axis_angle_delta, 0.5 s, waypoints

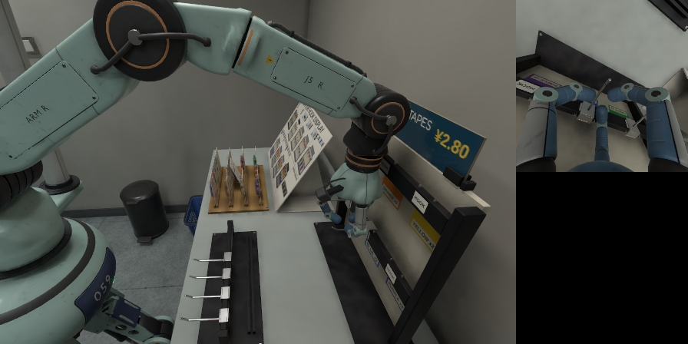R 621 8 149, -4 1 -100, 3 100 1, 21, tips 0 -18 133, 15 9 132, -18 10 133. Base. Camera 420 -374 530, 4 85 -53, 100 -6 -2

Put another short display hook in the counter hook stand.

position: -16.9 0.5 -0.3; rotation: -0.23 -0.84 0.49 2.7; gripper: 2.0; thumb: 0.0 0.1 0.0; index: 0.0 0.0 0.0; middle: 0.2 0.0 0.0
base: 0.0 0.0 0.0
